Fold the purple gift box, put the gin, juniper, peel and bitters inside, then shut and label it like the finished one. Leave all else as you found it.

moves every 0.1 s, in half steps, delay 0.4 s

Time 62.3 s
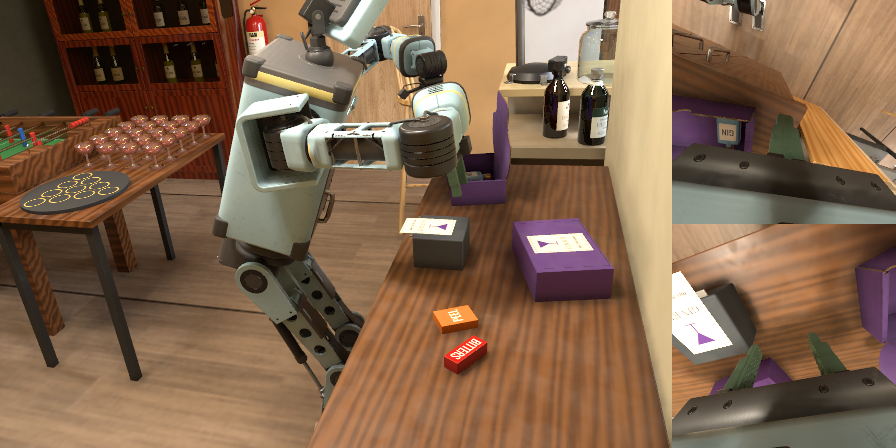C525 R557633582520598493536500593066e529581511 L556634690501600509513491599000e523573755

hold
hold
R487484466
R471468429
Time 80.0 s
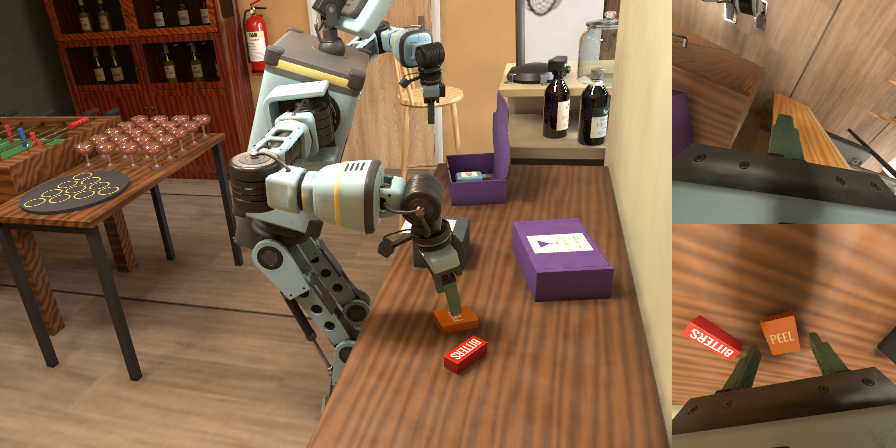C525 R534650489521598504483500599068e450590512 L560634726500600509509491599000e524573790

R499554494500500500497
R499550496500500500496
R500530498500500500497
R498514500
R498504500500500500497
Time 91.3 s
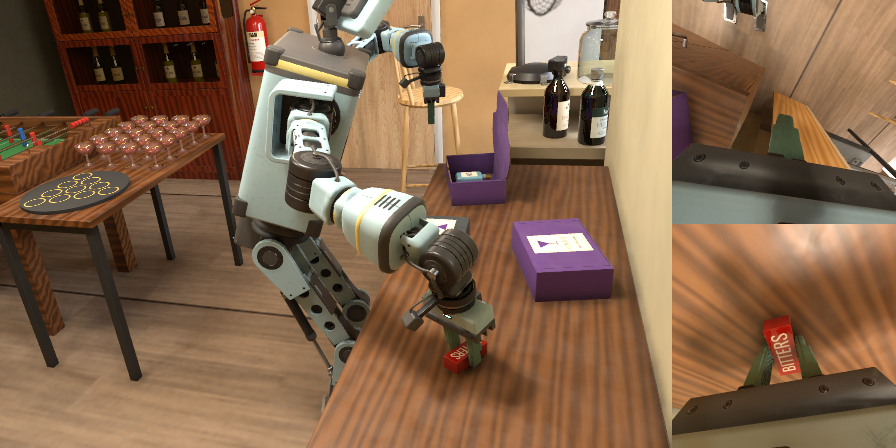C525 R536660462515598513436500577031e476592510 L560634726500600509509491599000e524573790

R500484500
R503466504
R505442523500504500500
R508430551500506500500
R510446579500510500500
R515470601500512500500
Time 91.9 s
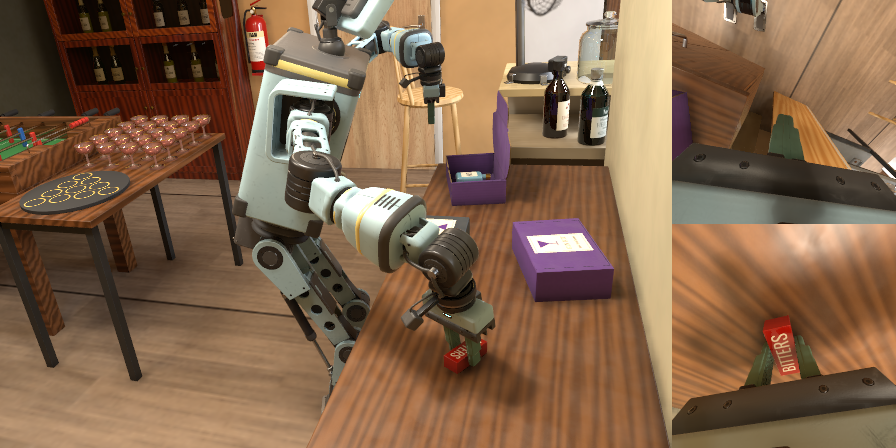C525 R536659462515598513436499577029e475592510 L560634726500600509509491599000e524573790

R518482613500514500500e452500503
R519484616502514500500e464504503
R519482618502514500500e476504501
R520480620502514500500
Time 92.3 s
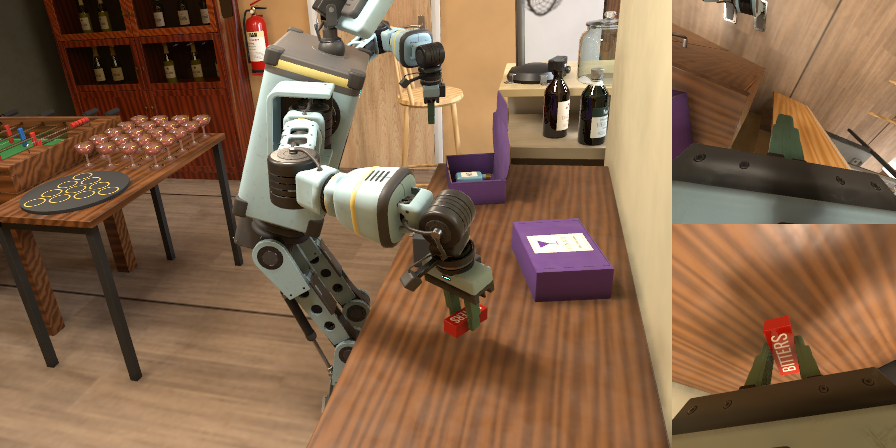C525 R538646475516598512441500581029e463588510 L560634726500600509509491599000e524573790

R520484622502514500500
R520484620502514500500
R520482620502514500500
R517482619502514500500
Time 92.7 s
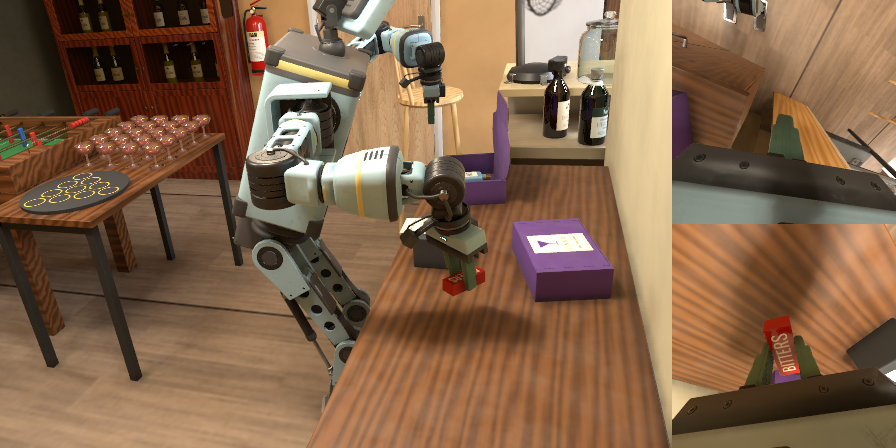C525 R543642500518598510450500586029e457589511 L560634726501600509509491599000e524573790

R517482619502514500500
R519482618500514500500
R519482618500514502500
R519482618502514502500
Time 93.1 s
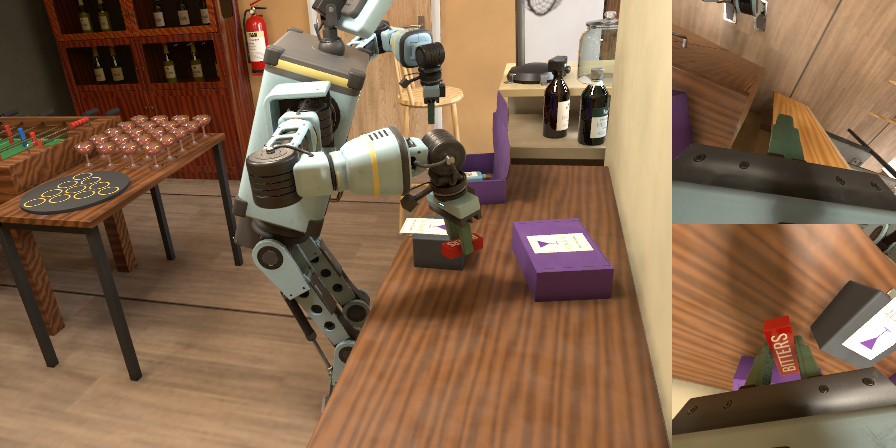C525 R547638526519598508459500591029e462588510 L560634726500600509509491599000e524573790

R519482616502514500500e596488510
R519482616502514500500e606482519
R519482616500516500500e615484528
R519488618500516500500e623484543
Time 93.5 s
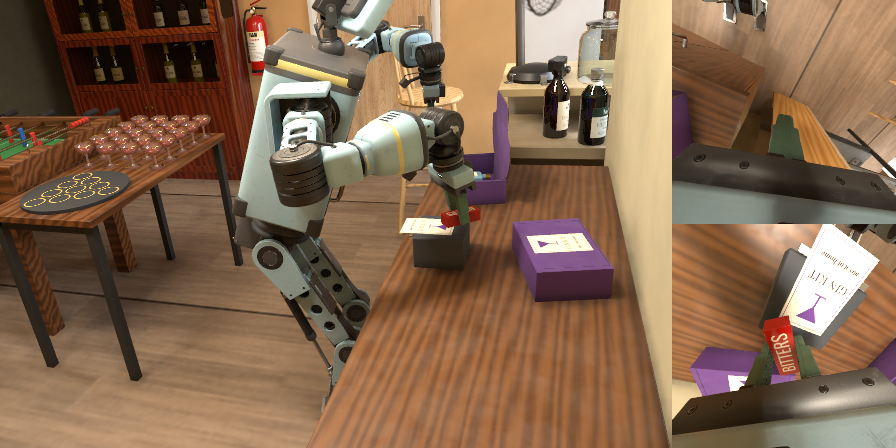C525 R551634549519598506468500595029e473588509 L560634726500600509509491599000e524573790

R527494617502514500500e623486555
R533506614502514500500e621490567
R535514614502514500500e617496582
R537516614500514500500e608496591
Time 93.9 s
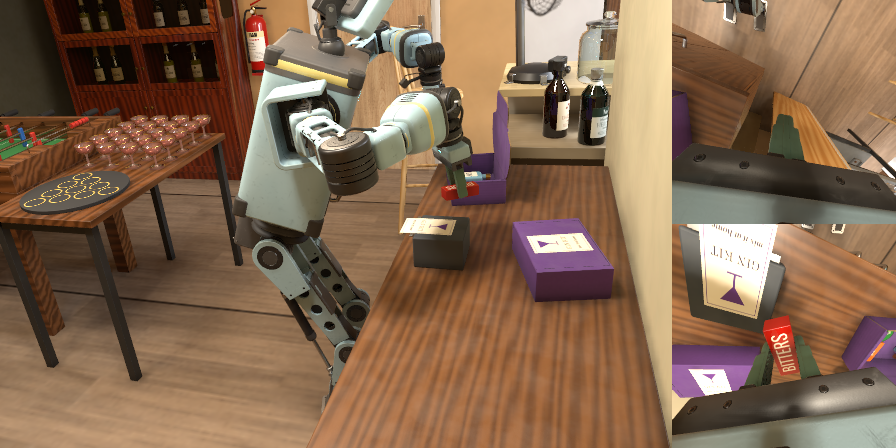C525 R555630575520598504479500598029e496586513 L560635726500600509509491599000e525573790

R539518614500514500500e597498597
R539518614502514500500e586502603
R537518614502514500500e574506606
R537518614500514500500e565506612
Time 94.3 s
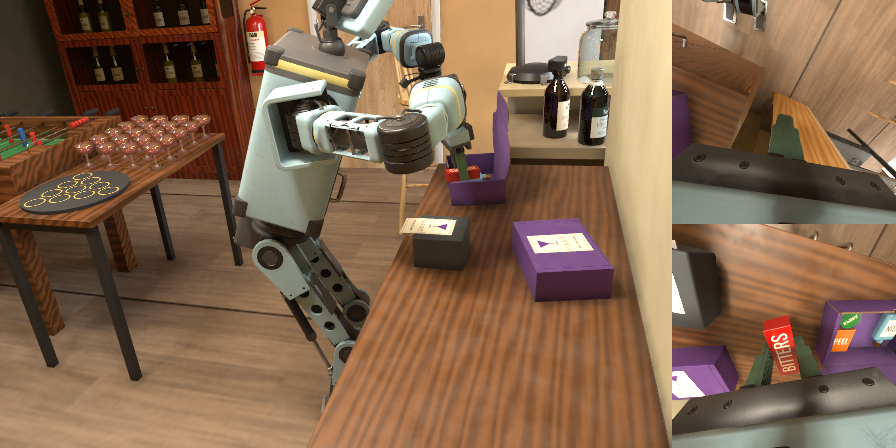C525 R563631604520598502491500600029e529583533 L560634726500600509509491599000e524573790

R538514608500514498500e550506610
R535516600502512498500e539508601
R525510571502508500500
R513506532500504500500
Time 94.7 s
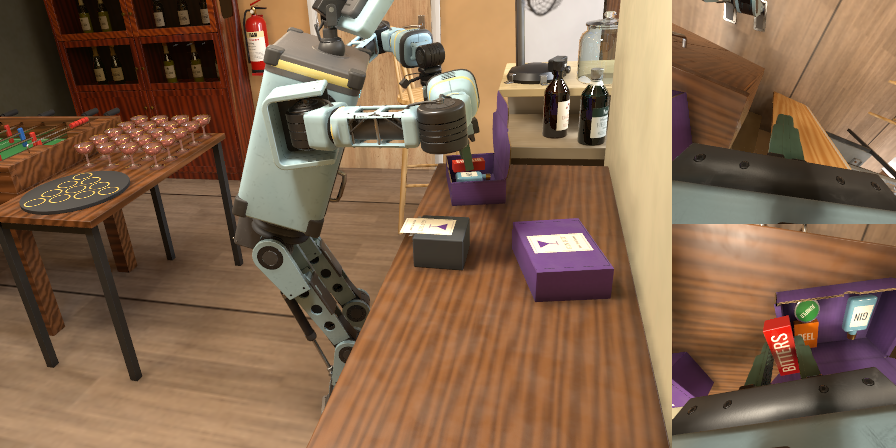C525 R572635629520598500502500600029e547583557 L560634726500600509509491599000e524573790

R505498509
hold
R502500498502500500500
hold
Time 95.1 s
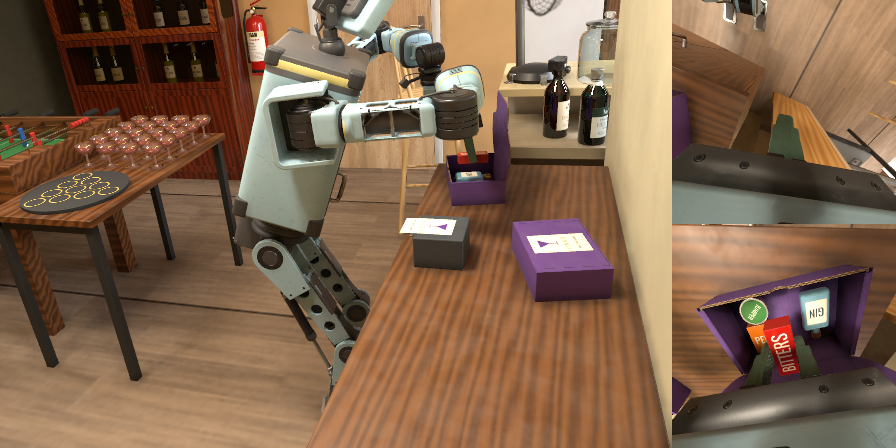C525 R578638647520598498509500600029e552585572 L560635726500600509509491599000e525573790

R500504500
R502538500
R504580497500502500500
R504588497
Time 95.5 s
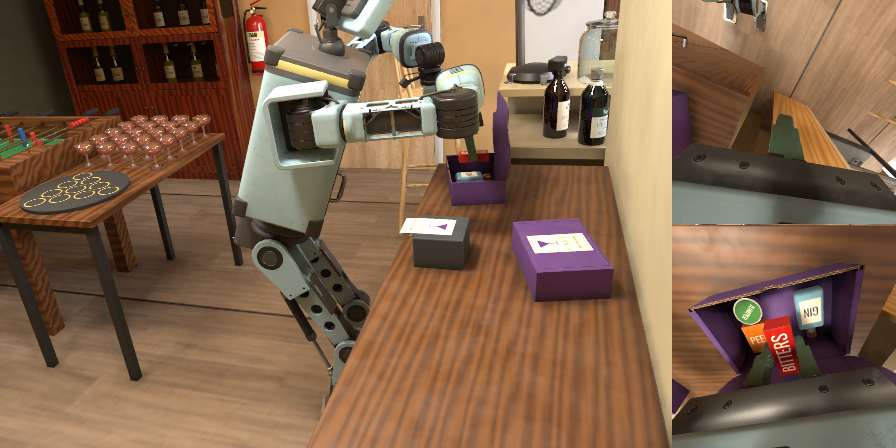C525 R579638648520598498510500600029e552585573 L560634726500600509509491599000e524573790

R502570500e499532504
R500548500
R498530500500500498505
R498516500
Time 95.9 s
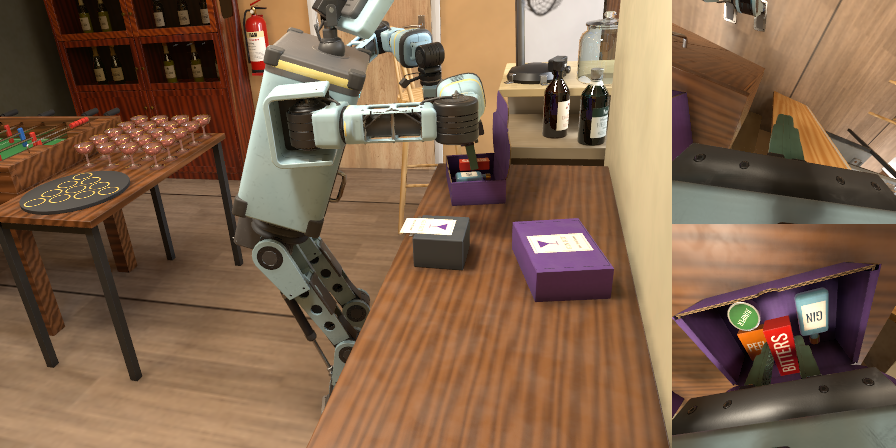C525 R579647648520598498511500599029e553590573 L560634726500600509509491599000e524573790

hold
hold
hold
hold
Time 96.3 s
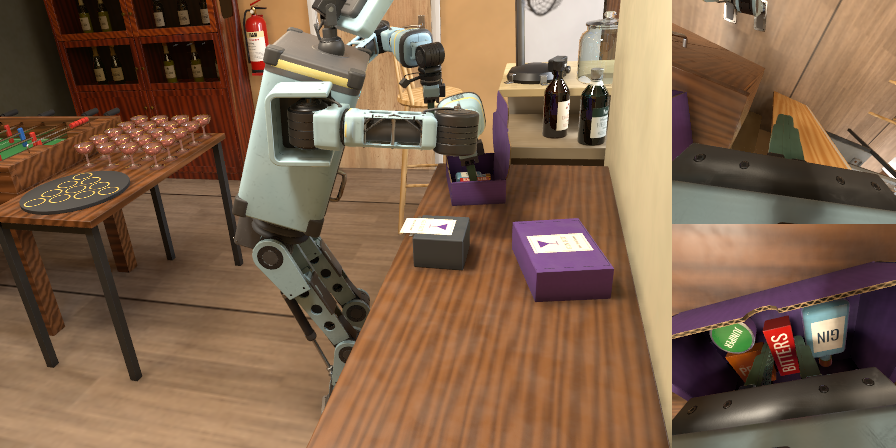C525 R579659648521598498511500599035e552596574 L560634726500600509509491599000e524573790

R500472500 L540488468480500501500
R500440500 L579476434462500504500
R504412499 L596472421454502505500
R504396499500500502465e500440498 L598472421454502503500e544496469
R502386500 L596470421454500503500e549500462
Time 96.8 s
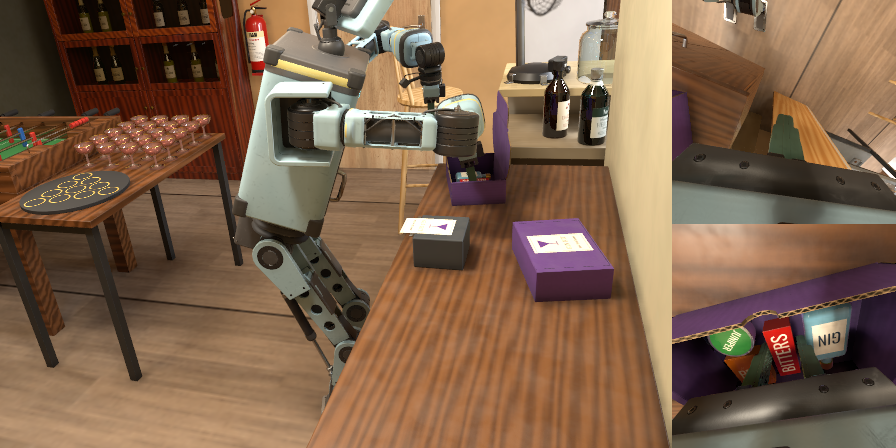C525 R579657648521598498511500599034e552595574 L564633723500600503509497600000e526573789

R500386500498500500500 L596470421452500503500e549510462
R500388498 L596472421452500503500e552520458
R502388500 L591474428456500502500e550522456
R502390500 L556484455472500500500
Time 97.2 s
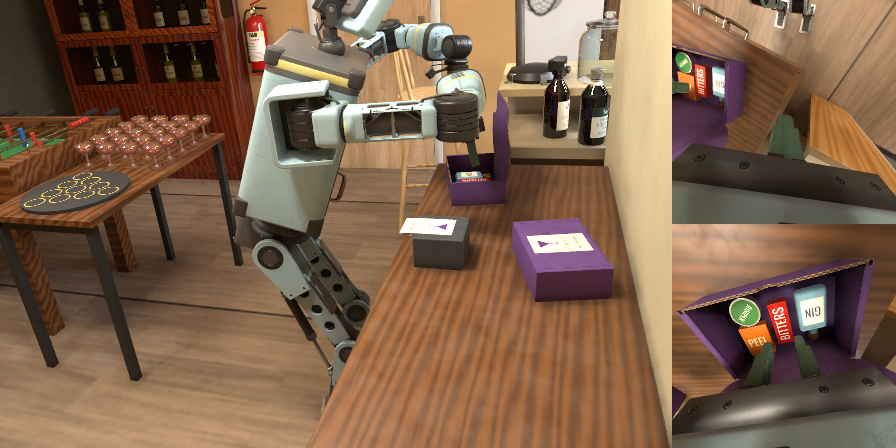C525 R579635648521598498511499599016e552583573 L584627706496595470509530595000e536572781

R506392497 L518494485
R521400491500500498500
R545418479499500496500e484450500 L498500500500500500500
R575452463499500492500e482456490
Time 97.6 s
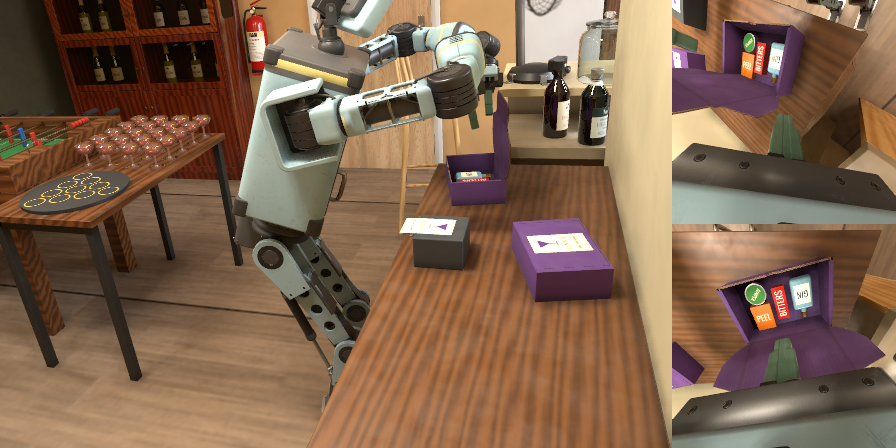C525 R580610647520598498511500599000e550570575 L601623692494582444509557582000e545575773

R589486457499500492500e490482489
R562512471499500494500e501508494
R527526490
R508524501 L500500502
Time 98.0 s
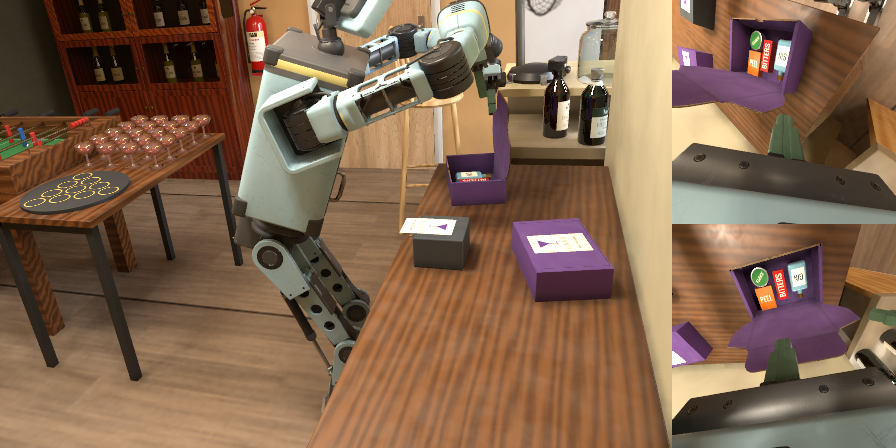C525 R586593644522597498510500599000e548561576 L601623692494582443509557582000e545576773

R500520502
R490516501
R480518503
R474520504
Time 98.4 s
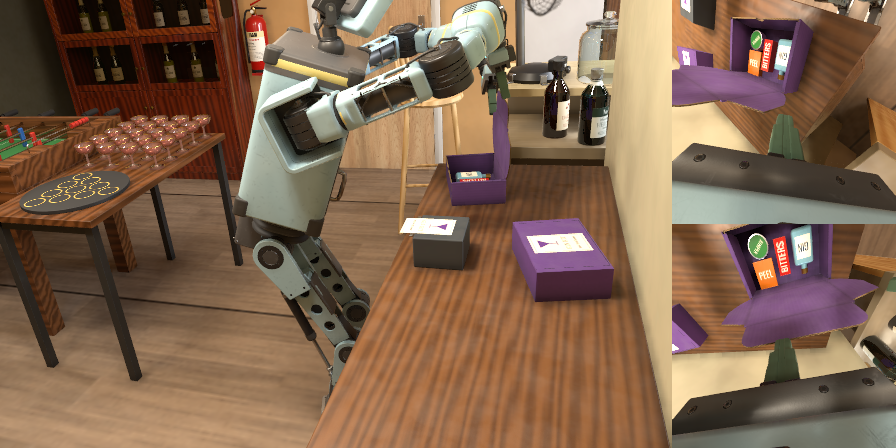C525 R597596639526597497511500599000e548561574 L601622692494582443509557582000e546575773

R474522504
R480524503
R488526502
R490530501
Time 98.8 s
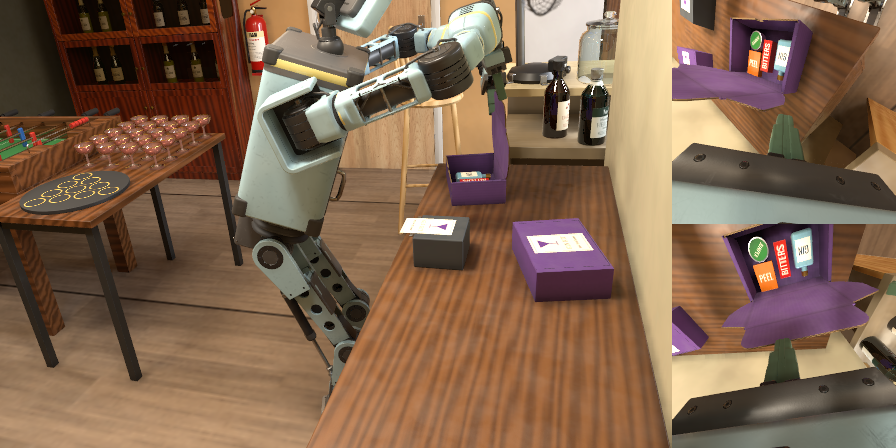C525 R594596639527596497511500599000e547561573 L601622692494582443509557582000e546575773

R488534502
R484540502
R480544503
R478542503
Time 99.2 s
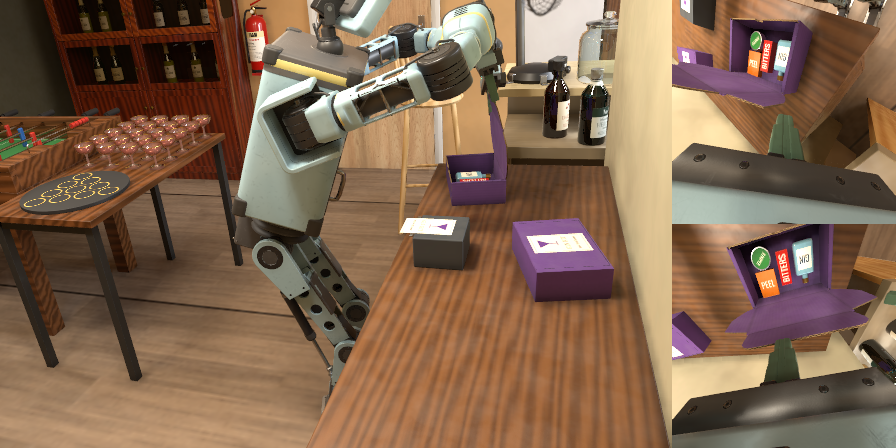C525 R590596640527596497511500599000e547561571 L601622692494582443509557582000e546576773

R476546503e500512488
R480554503
R488556502
R500554502
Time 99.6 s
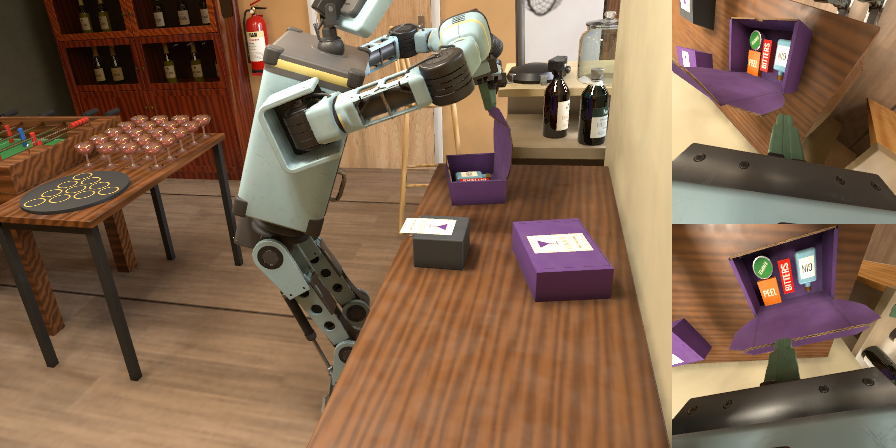C525 R586603640526596497511500599000e548564570 L601623692494582443509557582000e546576773

R508550501
R512542500
R510534501
R490518501
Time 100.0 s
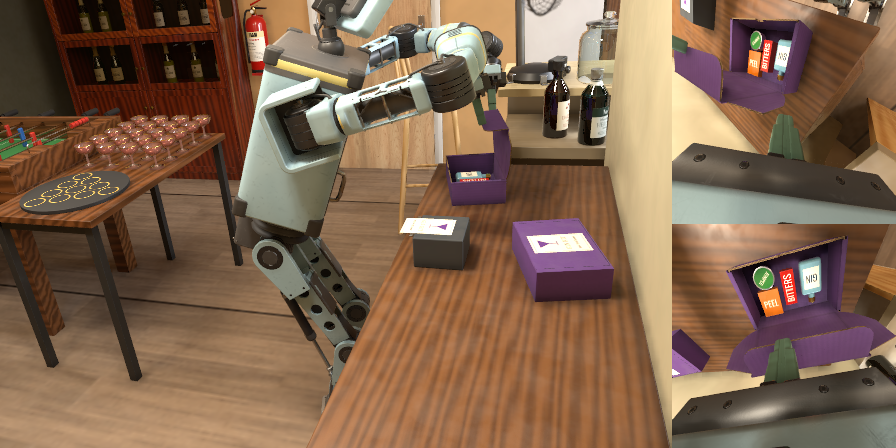C525 R583613640526596497510500599000e548567568 L601622692494582443509557582000e546576773

R463500497504500501500
R448490461519498505500
R447490417532496511500
R463492388539496515500
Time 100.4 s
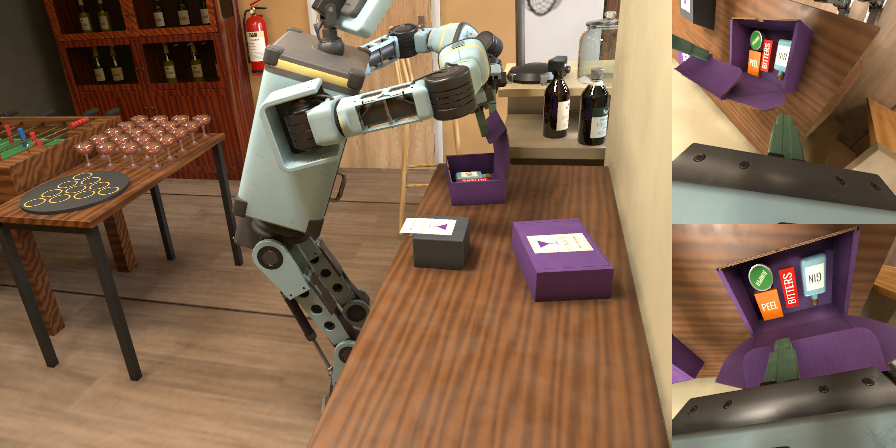C525 R584620640526597497510500599000e549572568 L601622692494582443509557582000e546576773

R487496381540496514500
R522504390542494514500
R555510407544494514500
R580516426540496514500
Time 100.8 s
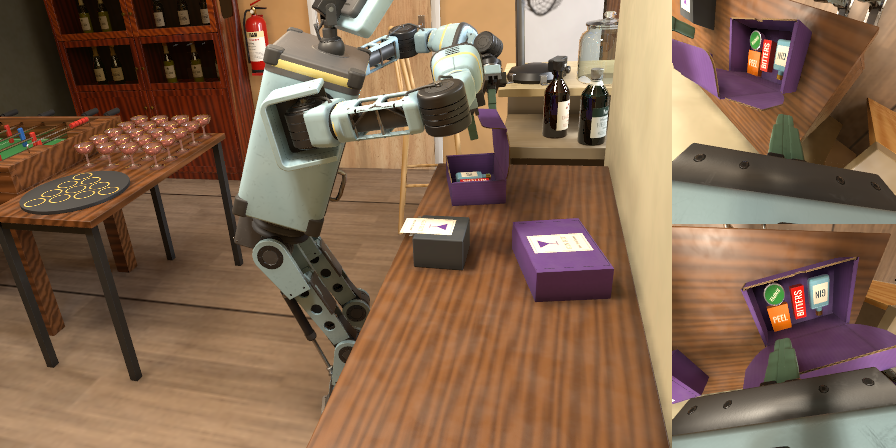C525 R575618629521597513509484598000e543575553 L601622692494582443509557581000e546576773

R585518447534496511500
R560514471521496507500
R529506488510498503500
hold
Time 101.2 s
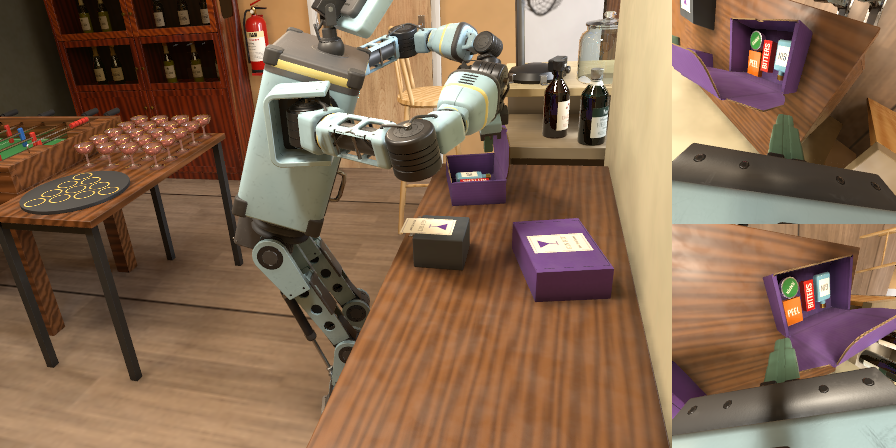C525 R581619606511589545508454588000e524588528 L601622692494582443509557582000e546576773

hold
hold
hold
hold
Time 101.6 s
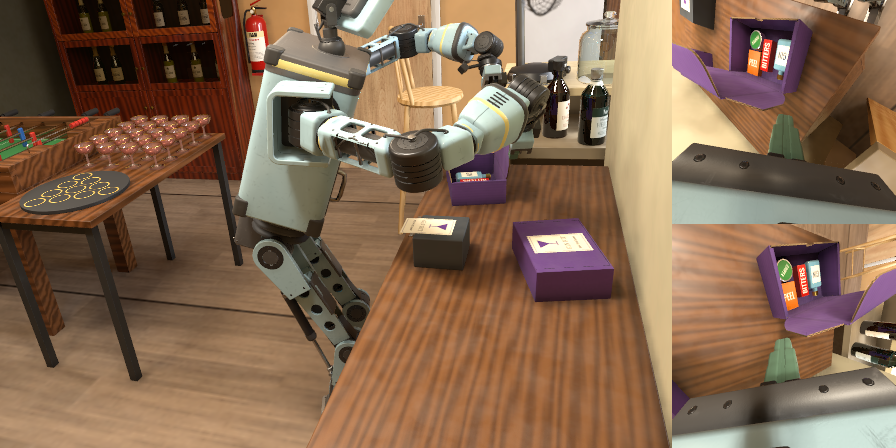C525 R592621600505581558509442581000e525594529 L602622692494582443509557582000e546576773

R500500500
R501500510 L497500490
R502500526 L490500475
R501500532498500498500 L489500469500498500500
R500500528 L492500475
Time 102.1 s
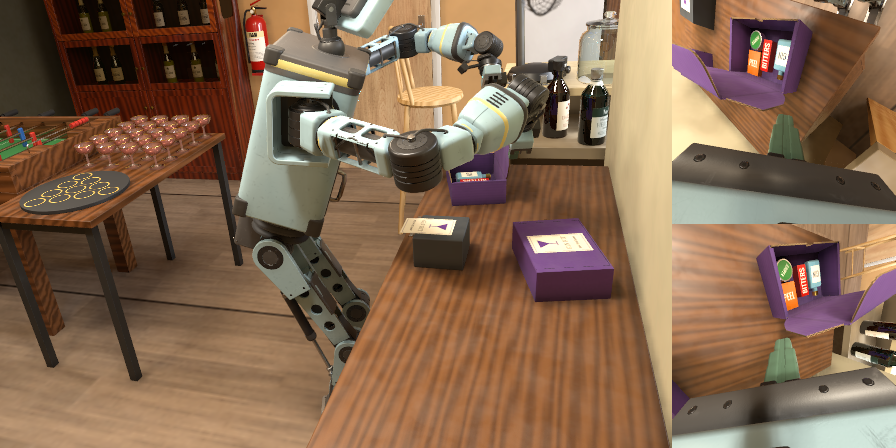C525 R592621600506582557509442581000e525594529 L602622692494582443509557582000e546576773

R498500516500500500500 L496500484
R495500509 L495500493
R491500509 L489500494
R489500510 L485500494
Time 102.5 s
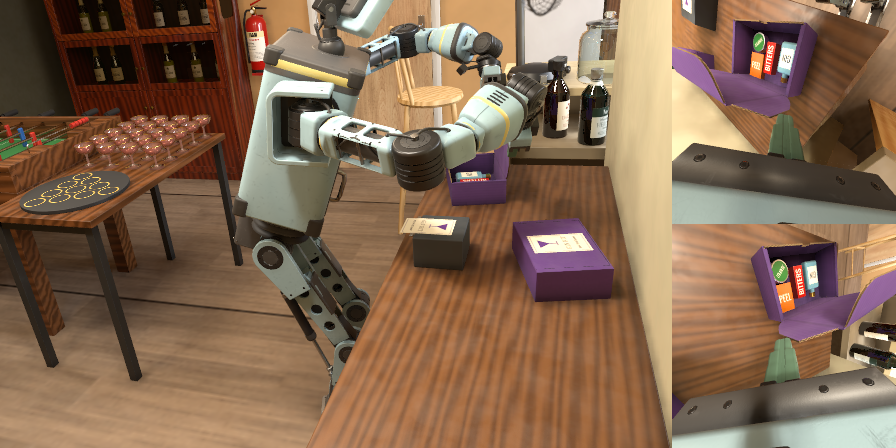C525 R592621605506582557508443582000e527594531 L600622688494582443508557582000e547575772

R485502510 L483500492
R481502511e493496493 L480500491
R478502513 L476500489
R474502518 L472500486
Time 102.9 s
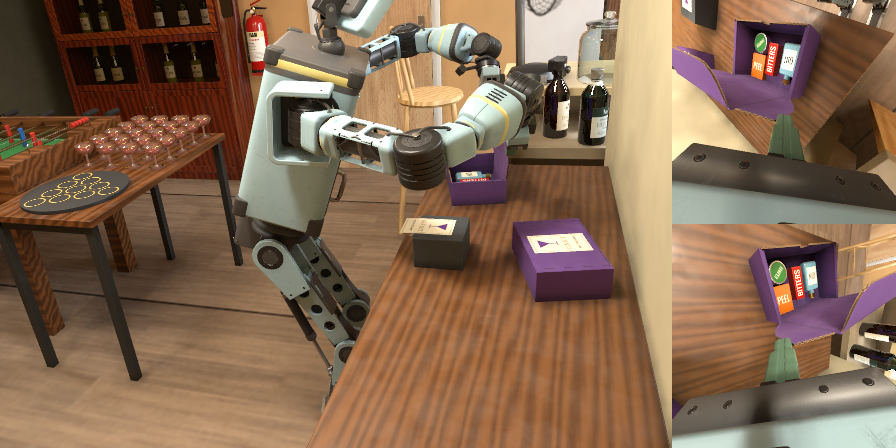C525 R591621606506583556509444582000e527594531 L598622686495582444508557582000e546575772

R474502526 L469500480
R474502530 L470500476e498492500
R479502535 L474502472e503490493
R483504539 L477502465e508494489
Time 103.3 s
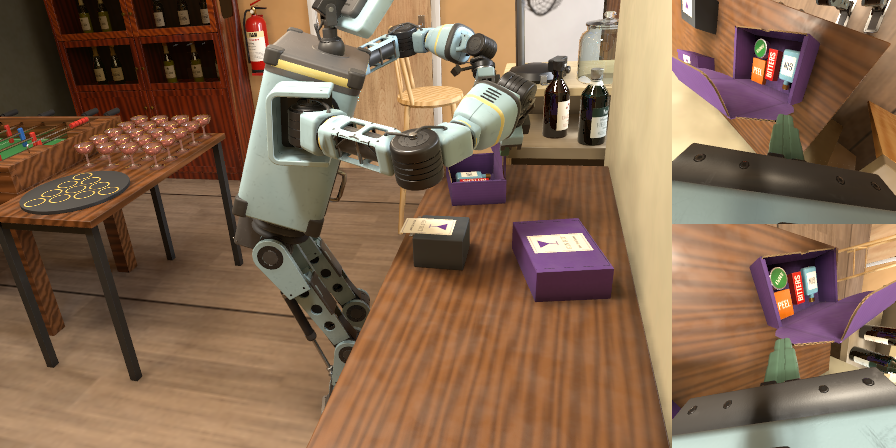C525 R587621608506583556508444582000e525593529 L594622686495582444508557582000e545575774

R492502542 L482502460498500502500e514490482
R500504544 L492504457
R503502522 L501502478
R501502478 L505500523
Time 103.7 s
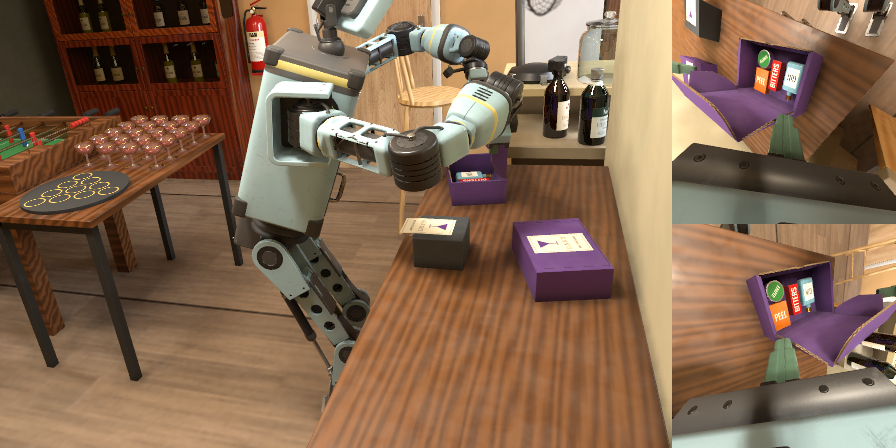C525 R582621614506582556508443582000e526593530 L588622681495582443508557582000e545573773

R502500445 L512500555
R513500437 L525500559
R525488448496504503500 L535488545506496501500
R536468467487512508500 L540470526515488506500
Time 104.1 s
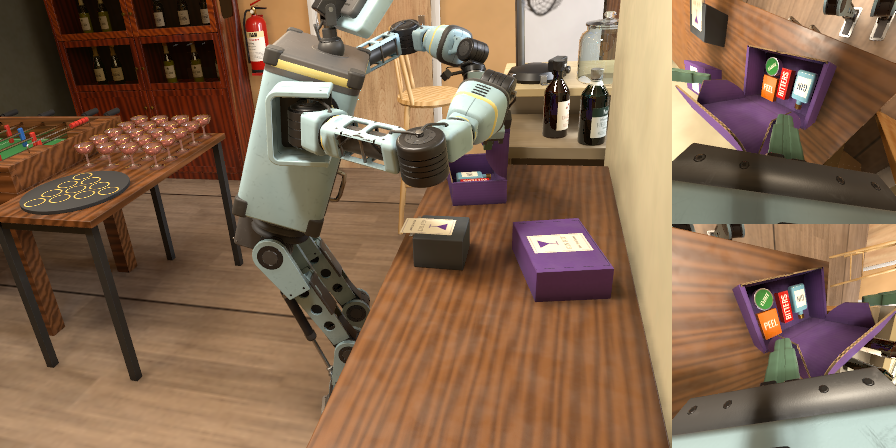C525 R582621621506582557508443582000e529593533 L586622674494582443508557582000e547572770

R540450498482518513540e542450538 L539452492520482509540e526450458
R542444536480520513540e559440560 L532444455522482511540
R532456556483516511540 L522456440517486508540
R518486552493508505540 L506486447508492503540
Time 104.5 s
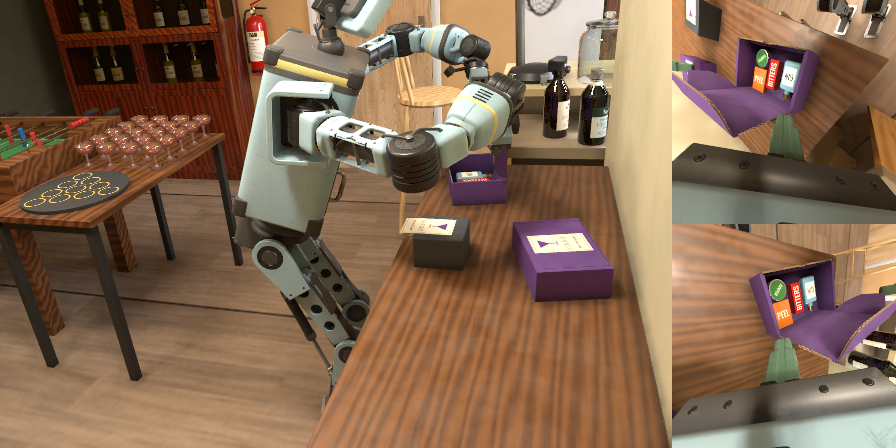C525 R584621609506583556510444582000e524593529 L591622686495583444506556582000e544574775

R507502535498502500539 L499502464502498500539
R501506520 L497504480
R499502510 L499502490
hold
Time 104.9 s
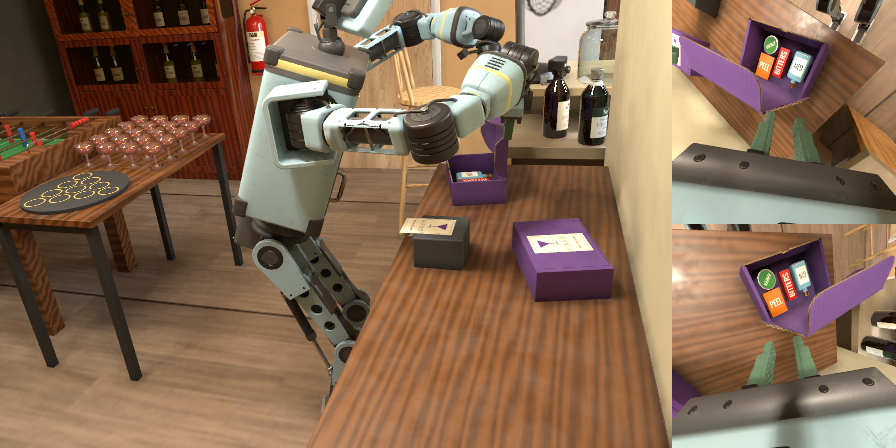C525 R593610615504590543526457587040e537582542 L598611677495590456492543590041e552563760

hold
hold
R504508516 L502508488
R506514529502500500500 L502516473
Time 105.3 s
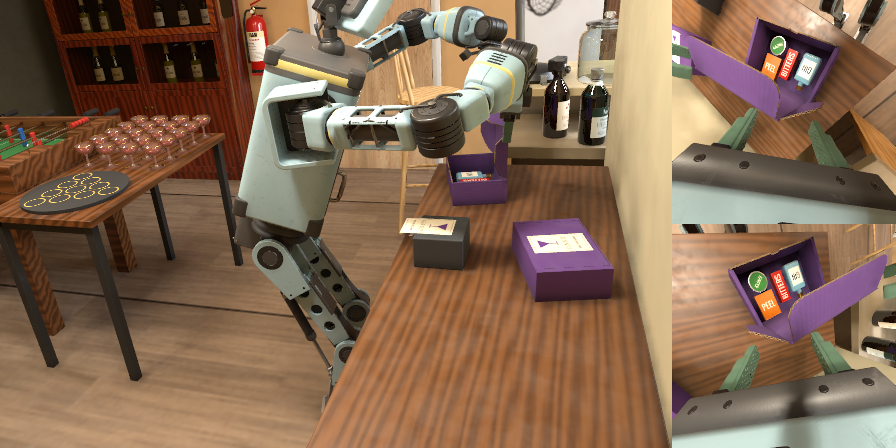C525 R593610619505590543526457587072e538582543 L598611673496590457492543590073e553563758

R501510532 L496512470500498502500e508494483
R494502527 L488502475
R490500526 L486496476
R492502527 L488502475
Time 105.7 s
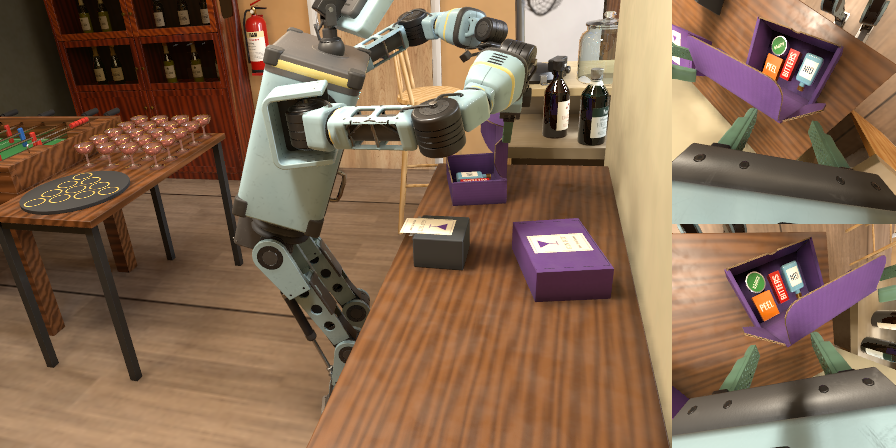C525 R594612623505590544526457586072e540583545 L598613670496590456492543590073e554564756

R498506527 L494506475
R503510524 L499510476498500500500
R502514516 L500514484
R497516510 L497514490
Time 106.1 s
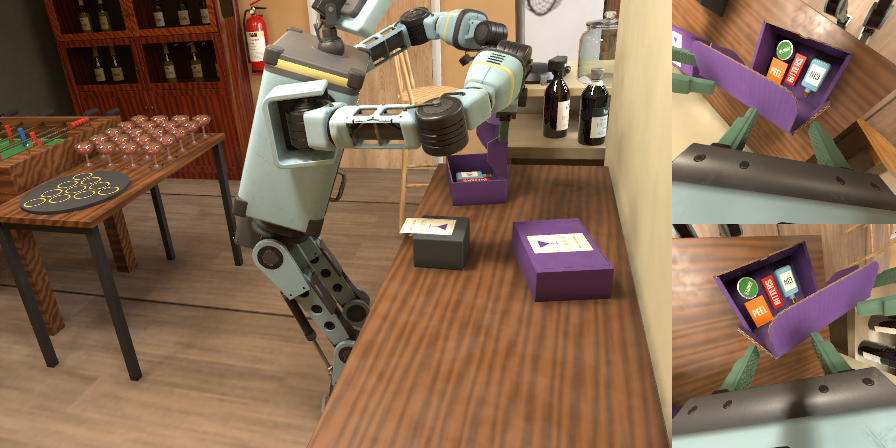C525 R593612627505590543526457586073e541583547 L596613666495590457491543590073e555562754

R488516512 L485514492
R475516512 L473512494
R461516512 L459512496e491496520
R451518513 L449514497e489496522
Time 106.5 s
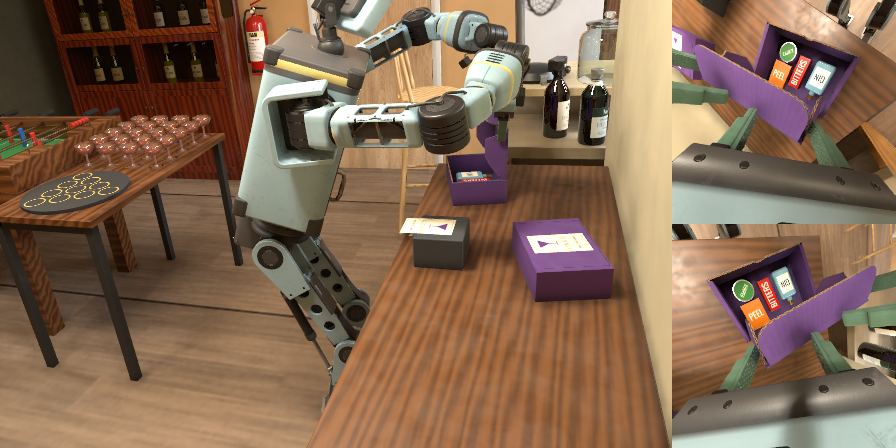C525 R593613631505590543526458587073e542583550 L595615663496590457490542590074e556562751

R449520513 L447516498e489500522
R451520513 L451516499e491502520
R453520511 L453516499e490500518
R455524509 L453520499e490502514
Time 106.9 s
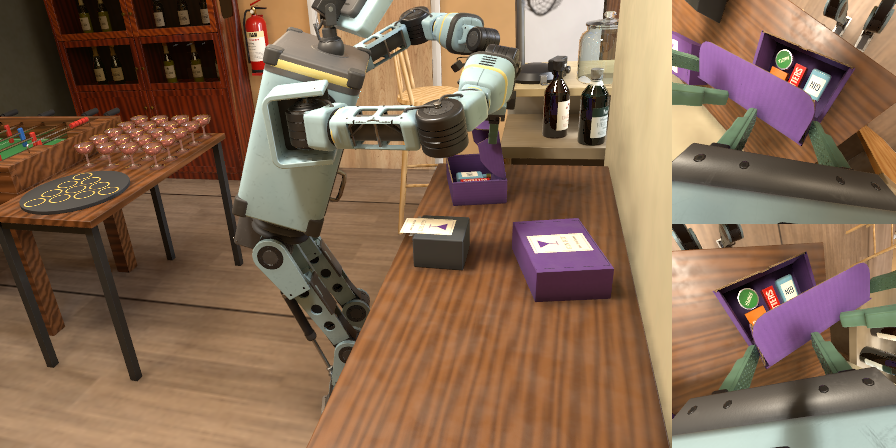C525 R586615631505590542526458587073e541584547 L589617663496590458491542590073e555562754

R456528504e489514481 L454526503e490504518
R455534498e485512480 L455530509
R458534490e478512475 L462530518
R459542484e476520473 L465540523
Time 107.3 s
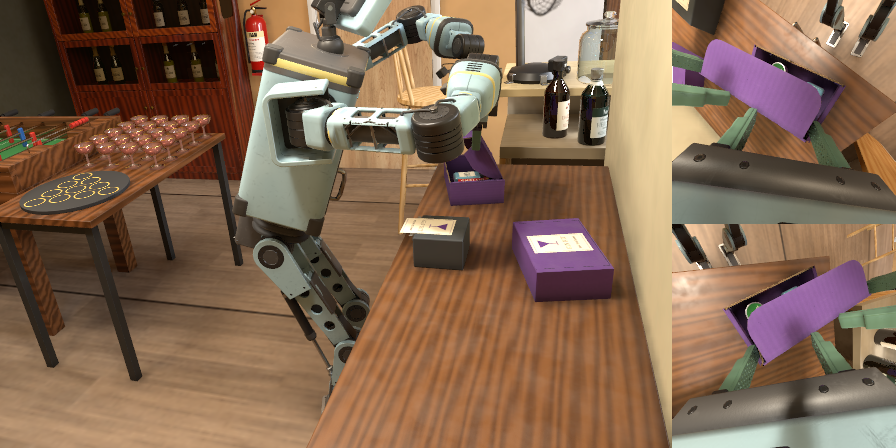C525 R575620633505590543526457587073e538586542 L578621664496590457491542590073e551561759

R476528485500500502500 L478526515
hold
hold
R502504498
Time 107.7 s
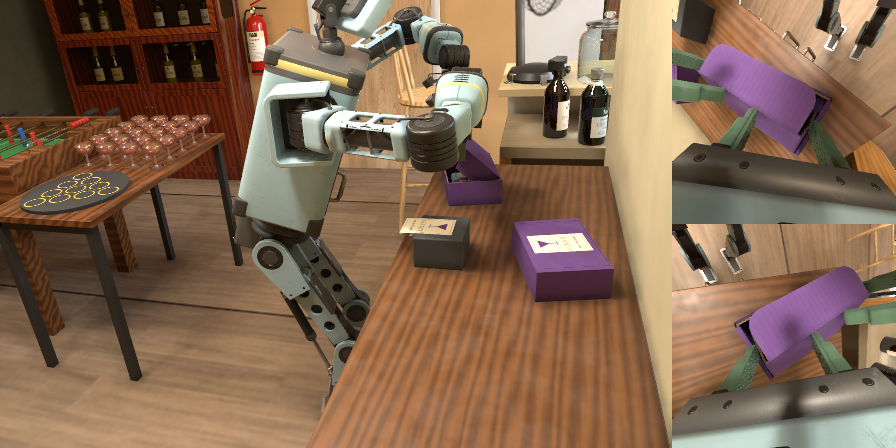C525 R567626632505590544526456586073e535588539 L570628667496590456491543590073e550562762

hold
hold
hold
hold
hold
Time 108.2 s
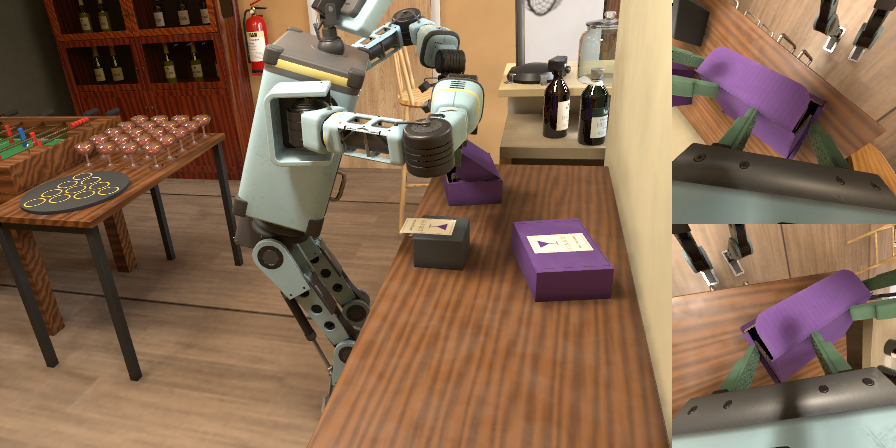C525 R565628631504589545526456586073e532590536 L568630668496590456491544590073e549563764

L517488504526510496500
R502502498496500501500 L529478506549520493500
R505498493482494501500 L531480489558524498500
R505492491465486497500 L528494470555522504476
R497478494455488480500 L536522454536514513500
R482466505452490463460 L546546445515506520500e540540399
R451474538454490464460 L550554444503500520500e534554414
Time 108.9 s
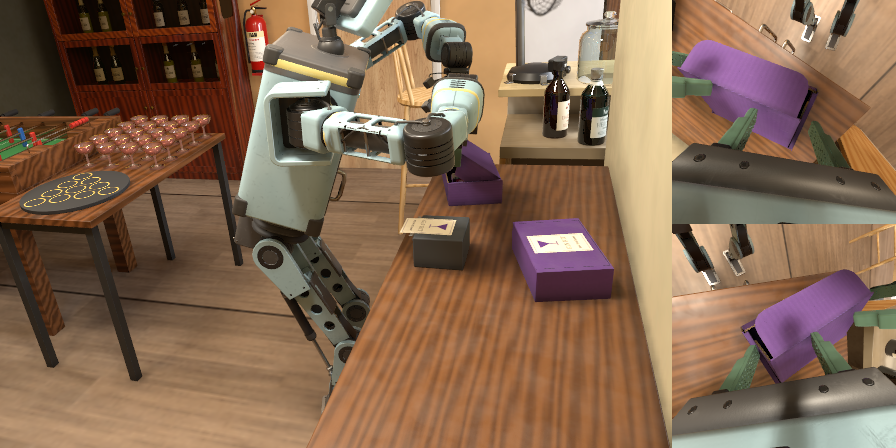C525 R565628631504591542525458587073e533590536 L572627669495598478501522598073e552558756

R427492569462490475460 L549552448500500516500
R443508579478494487460e542456621 L539542464500500512500
R472516571493498497463e527484591 L527528478
R491512546 L516518487498500500500
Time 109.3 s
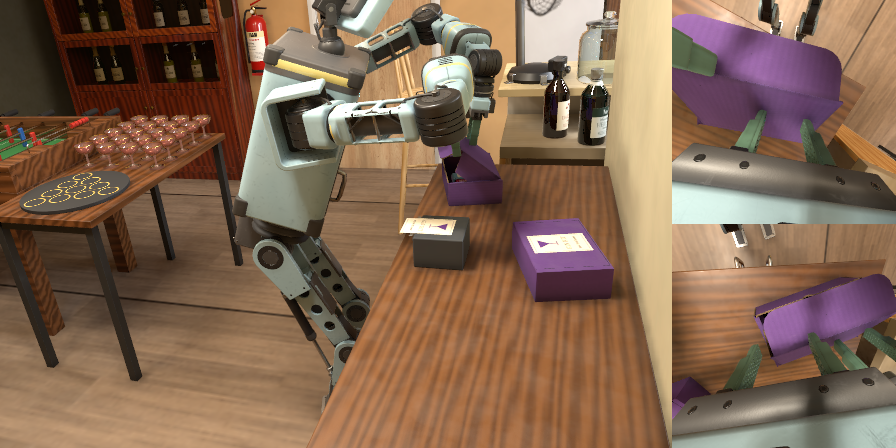C525 R560623633521598507512490599051e543574553 L582633656481598502508500600049e562561725

R495506521 L507510495
hold
hold
hold
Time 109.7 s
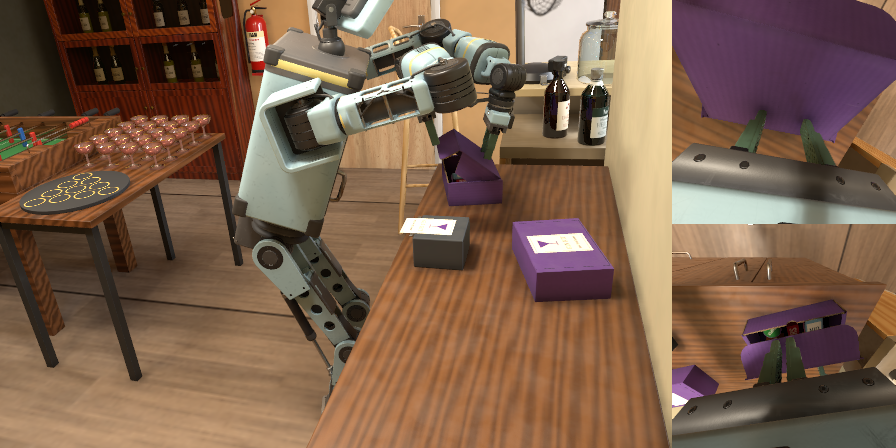C525 R552625647526596498509500600001e549569571 L588639651475597503509500600049e565568716

R510520501
R518540501498500500500 L498506500
R520548501 L496508501
R516544500 L496510501
R518534497 L496510501
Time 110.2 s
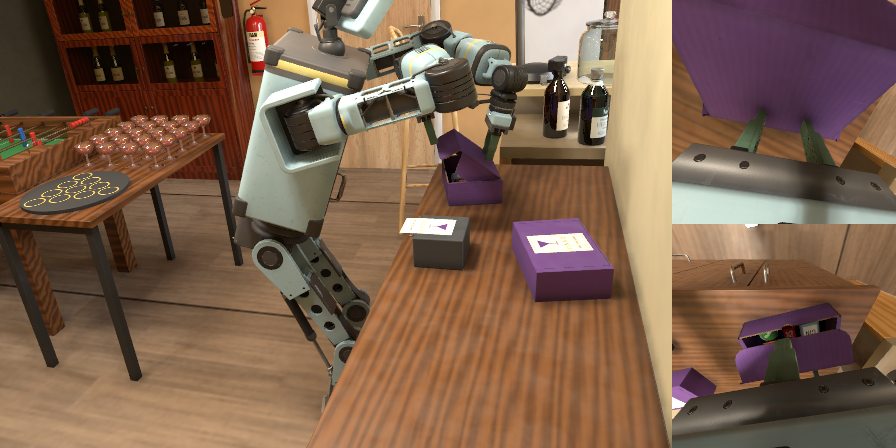C525 R552625649526597498509499600000e550570574 L588640651476597503509500600049e565569715

R522526497
R524518499 L498508500
R522514499 L498508500
R512516498 L496512501
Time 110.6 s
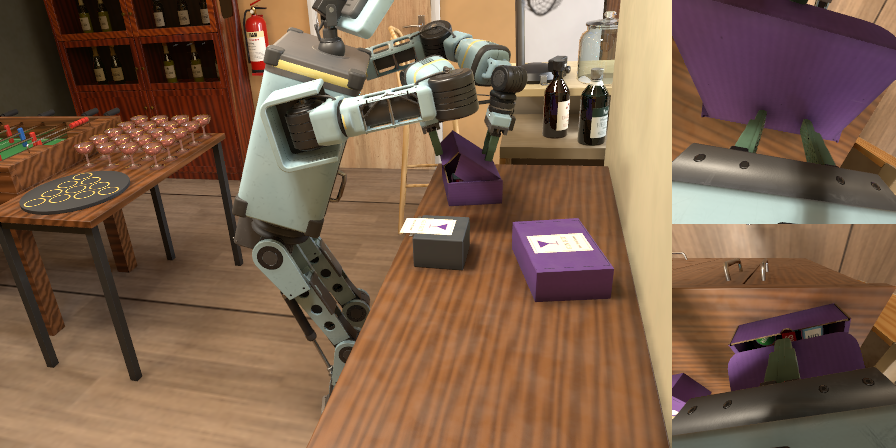C525 R556635649526597497509501600000e552576574 L588640651476597503509500600049e565569715

R500520500 L494516501
R496522501 L494518501
R494518501 L494516501
R488506500 L496518501
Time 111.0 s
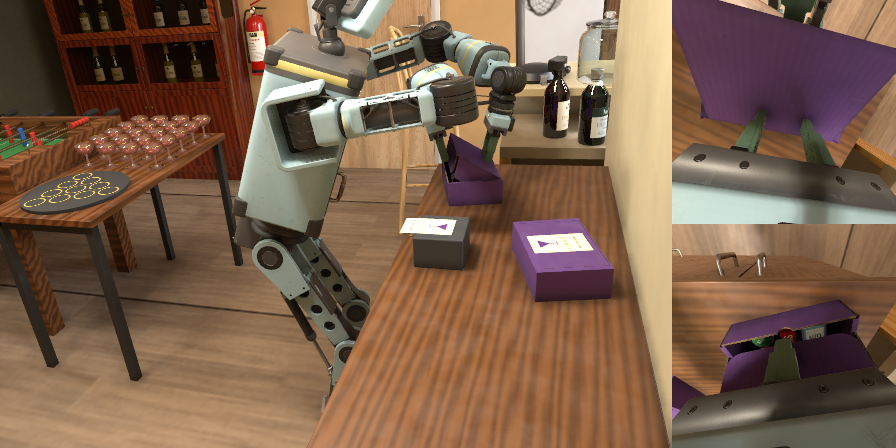C525 R560639648526597497509500600000e552579573 L587641651476597503509500600049e565570715

R479492497 L496518501498498498500
R463480483e494480487 L498518500498498486500
R452472463e489474465 L498520500496498474500
R454468436e479476440 L498520500495500468500
